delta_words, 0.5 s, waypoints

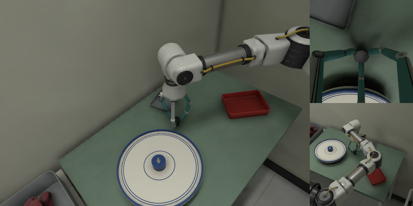R 14 637 524, 0 100 0, 76 1 -65, 31, tips 0 -22 198, 18 12 198, -20 11 199. Base. Camera 667, -8 71 70, 99 11 0

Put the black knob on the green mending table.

R down 7 tipaway 0 open 4t500497500i502501500m498501500 B500500500
